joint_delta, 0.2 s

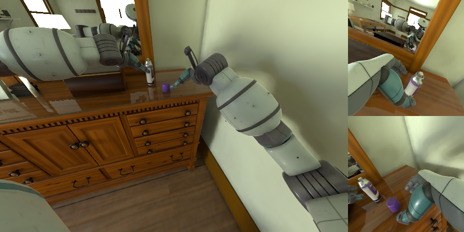R joints 100 7 -56 97 38 -67 90, 783 312 999, -1 77 -64, 100 1 -1, 82, tips 21 7 154, 30 109 155, 6 109 154. L joints 15 99 24 118 44 -61 135, 767 535 1046, 73 -25 -64, -33 -94 -1, 82, tips 21 -6 154, 30 -109 155, 6 -109 154. Torso joints 295. Camera 249 41 1255, 68 37 -63, 48 -88 0

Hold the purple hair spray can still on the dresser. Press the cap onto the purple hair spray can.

R500500500500499500501501t500499500i500500500m500500500 L500500500500500500501499t500500500i500500500m500500500
